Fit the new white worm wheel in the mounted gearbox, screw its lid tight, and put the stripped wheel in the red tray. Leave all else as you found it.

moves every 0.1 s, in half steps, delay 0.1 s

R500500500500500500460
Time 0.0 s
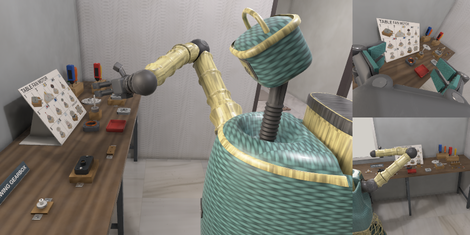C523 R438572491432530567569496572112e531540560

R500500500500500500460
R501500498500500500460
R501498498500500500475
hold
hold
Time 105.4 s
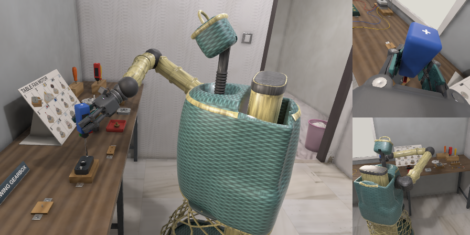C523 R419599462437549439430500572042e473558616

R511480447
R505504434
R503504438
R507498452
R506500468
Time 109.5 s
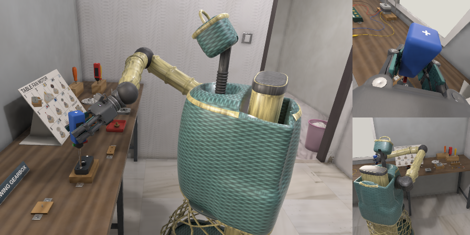C523 R421599443435546439431500573041e461559597

hold
R496522499
hold
hold
hold
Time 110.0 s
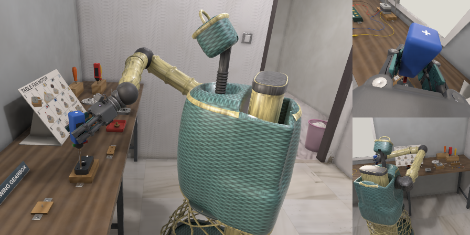C523 R421600443435545439431500573041e461559597

hold
hold
hold
hold
hold
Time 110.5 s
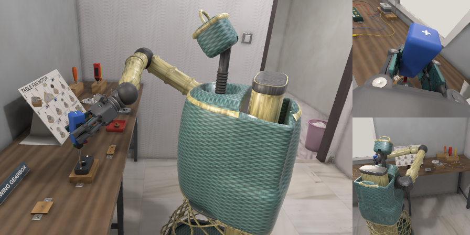C523 R421600442436545438430499572042e461560598

hold
R498520499
hold
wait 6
R498498499
R499474502
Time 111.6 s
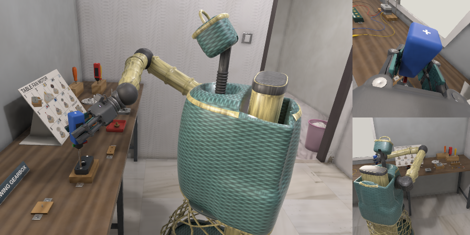C523 R421600443436545438431500572041e461560598

R495446515
R492422537502504501500
R488442570500506500500
R473474590500506500500e547504576
R466486598500506500500e549516583
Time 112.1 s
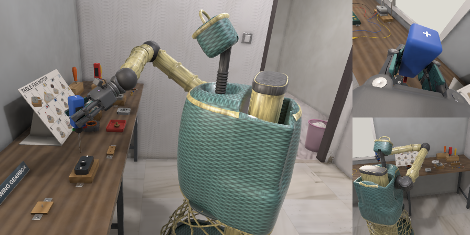C523 R417588456434547442434500575041e471551608

R470484600499506502500e554512579
R470484600500506500500
R467486601500508500500
R467486603500508500500
R469484601500506500500
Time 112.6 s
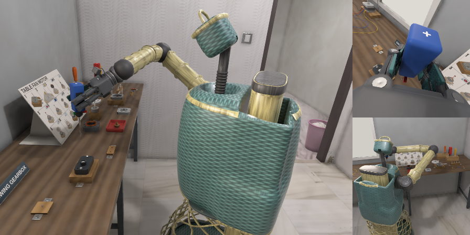C523 R408584484430547445438500579041e487554629

R470484600500506500500
R468484599500508500500e557516552
R468484599502508501500e552518546
R468484599500506500500
R470484600500506500500
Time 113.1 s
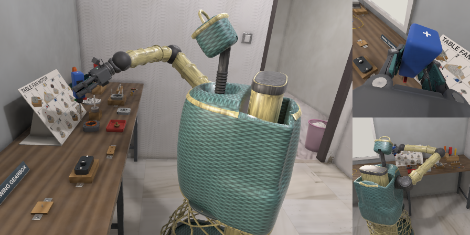C523 R399580511427547449443500582041e503559643

R469484601500508500500
R470484600500508500500
R469484597500508500500
R468486599502508501500e539524529
R467486601502508501500
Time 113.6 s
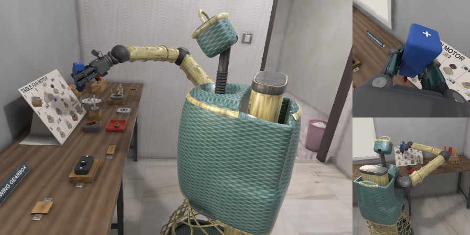C523 R391576539424547455448500586041e516563652

R467488601500508500500
R470488600500508500500
R470490600500508500500
R467490601500510500500
R467492601500510500500
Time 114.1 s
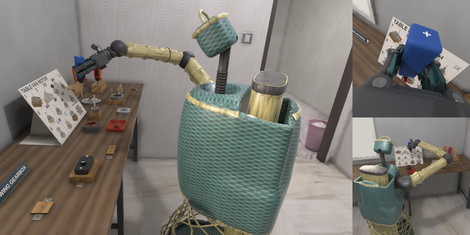C523 R382574567421547460455500589041e524569658

R468492599500510500500e515524513
R470494600500510500500
R469496601500510500500
R469496601502510501500
R468496599502512501500
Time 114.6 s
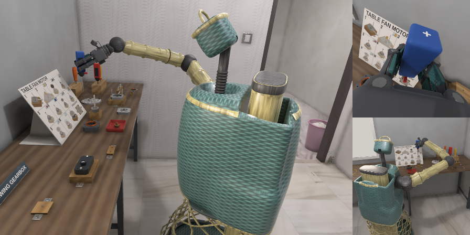C523 R373573595418547467462500593041e528574660

R467496601500512500500
R469496601499512502500
R469496601501512503500
R470498600502510501500
R468496599500510500500
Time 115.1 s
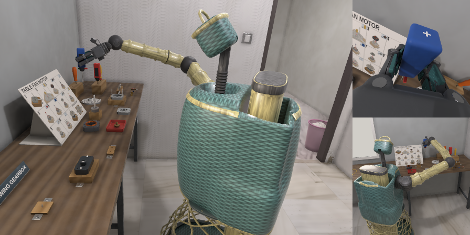C523 R365573623415547475472500596041e527577661

R468496599500512500500
R468496599500512500500
R469496597502512501500
R468496599501512503500
R470496600499512502500
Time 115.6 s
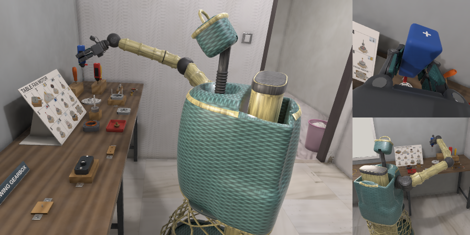C523 R356573651413547484481500598041e521578659

R468496599500512500500
R465500596502512501500
R454510590502512501500
R444522583502512501500
R433538563501512503500
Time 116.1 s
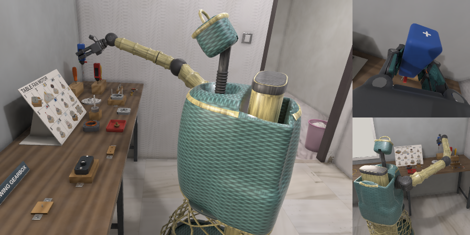C523 R344576678412547492491500600041e507580653

R429550544501512503500
R430554528502510501500
R436552517502508501500
R449538507
R465526503500504500500
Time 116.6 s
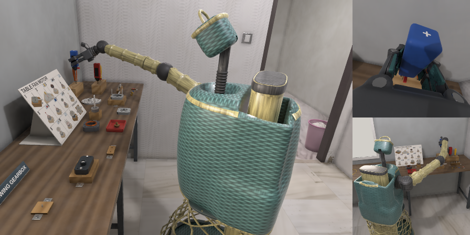C523 R328590687412547498498500600041e487587641

R483508501
R494500494
hold
hold
hold
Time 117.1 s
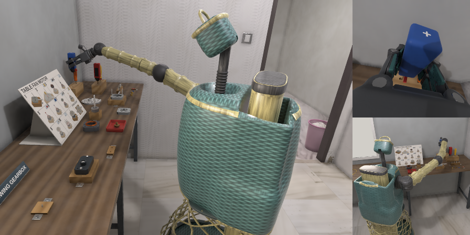C523 R325592687412547499499500600041e484587639

R501496498
R499500497
R490512491
R485522487
R491526489
R499530496
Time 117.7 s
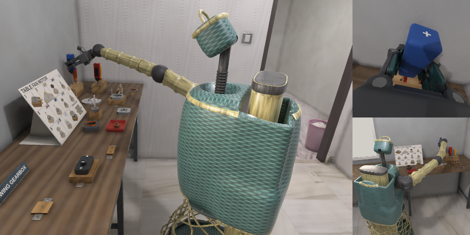C523 R323596685412547499499500600041e483590638

R502538501
R499550497
R499556496
R503544499
R503530499500500500500
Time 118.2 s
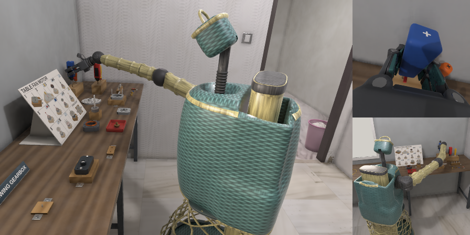C523 R323609685412547499499500600041e485596641

R501518498
hold
hold
hold
hold
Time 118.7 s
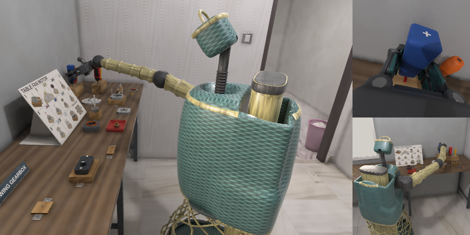C523 R323613685412547499499500600041e485598641

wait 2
R499494496
hold
R499494496
R501494496500500500500
hold
R499496496500500500520
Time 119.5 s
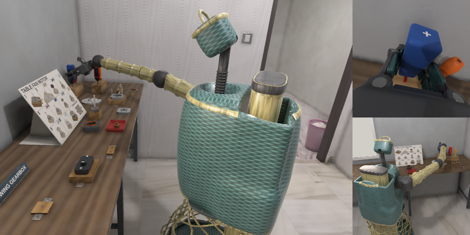C523 R323612685412547500499499600041e485597641

hold
hold
R502500501
hold
hold
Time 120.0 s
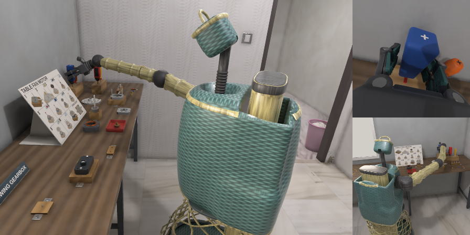C523 R323612684412547500499499600062e485597641

R503498499
R511496499
R521494500
R536488499
R549482499500500500503
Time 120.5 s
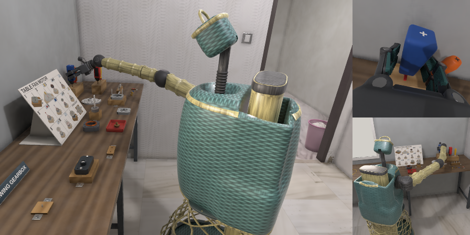C523 R326611685412547500500499600062e491596646

R566474498499500497500
R575470497499498496511
R575466497499498489500
R567472501499500483505
R551476500499500483500
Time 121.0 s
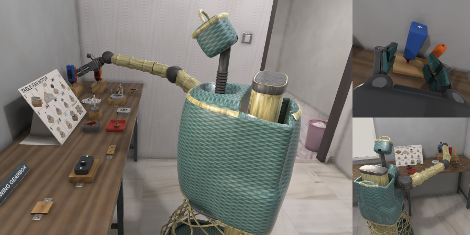C523 R344604684414552500500499600076e510589656

R536482499500498487500
R520490498499498491500
hold
hold
hold
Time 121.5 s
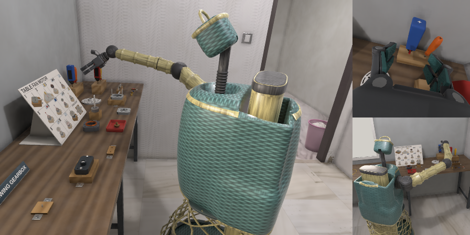C523 R351601684419559499499500600078e513586657

hold
hold
R498500499
R496500499
hold
hold
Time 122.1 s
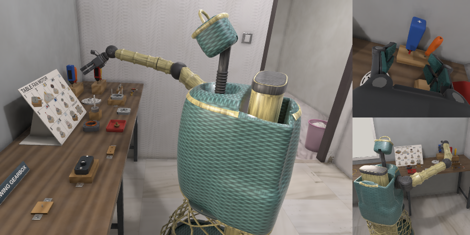C523 R350601685419559499499500600078e512586657

R503498499
hold
hold
hold
hold
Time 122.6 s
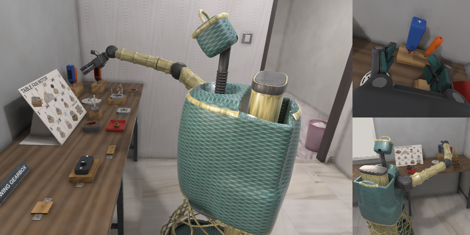C523 R350601685419559499499500600078e513586657

hold
hold
hold
hold
hold
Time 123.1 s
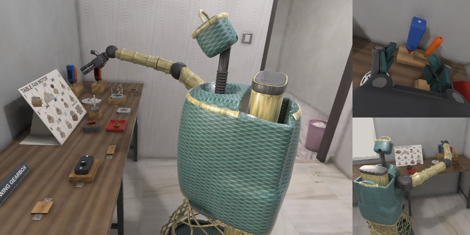C523 R350601685419559499499500600078e513586657

done
